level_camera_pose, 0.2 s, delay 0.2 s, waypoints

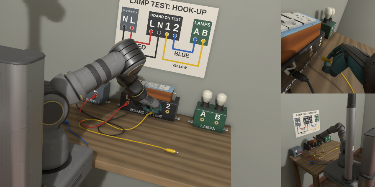R 122 554 1256, 9 88 46, 96 4 -26, 2, tips 14 28 90, 15 48 91, 5 38 52. Base. Camera 596, 5 35 93, 99 -13 0
R530639564509588546596504474002t500500500i500500500m500500500 B500500500

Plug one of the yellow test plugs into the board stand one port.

R531640568509590543596504472000t501506498i501495497
